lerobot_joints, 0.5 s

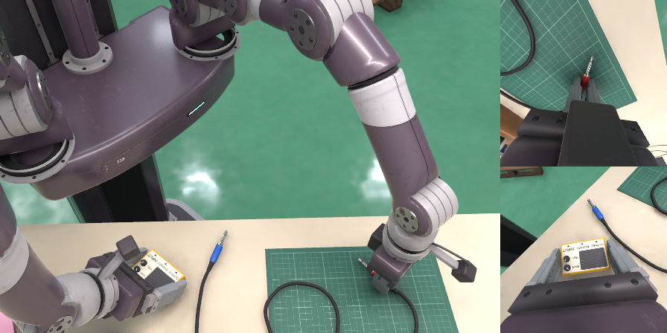R joints 29 29 44 109 60 46 -3, 284 -157 28, -3 73 -68, 100 5 1, 84. L joints -10 63 3 69 0 45 -171, 567 95 14, 0 0 -100, 3 100 0, 13. Torso joints 678. Base. Camera 634 -313 749, -42 46 -78, 73 68 0
{"right_j1.pos": 29.5, "right_j2.pos": 28.9, "right_j3.pos": 43.9, "right_j4.pos": 109.1, "right_j5.pos": 59.6, "right_j6.pos": 45.9, "right_j7.pos": -3.1, "right_grip.pos": 89, "left_j1.pos": -10.4, "left_j2.pos": 62.7, "left_j3.pos": 3.4, "left_j4.pos": 69.1, "left_j5.pos": 0.1, "left_j6.pos": 44.9, "left_j7.pos": -171.1, "left_grip.pos": 14, "t1.pos": 677.5, "forward.pos": 0.0, "left.pos": 0.0, "turn_left.pos": 0.0}

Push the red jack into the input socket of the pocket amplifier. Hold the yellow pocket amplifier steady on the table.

{"right_j1.pos": 29.5, "right_j2.pos": 28.5, "right_j3.pos": 43.7, "right_j4.pos": 109.5, "right_j5.pos": 59.3, "right_j6.pos": 46.1, "right_j7.pos": -2.8, "right_grip.pos": 78, "left_j1.pos": -10.6, "left_j2.pos": 59.9, "left_j3.pos": 3.5, "left_j4.pos": 71.0, "left_j5.pos": 0.1, "left_j6.pos": 45.7, "left_j7.pos": -169.2, "left_grip.pos": 0, "t1.pos": 677.4, "forward.pos": 0.1, "left.pos": 0.0, "turn_left.pos": 0.0}
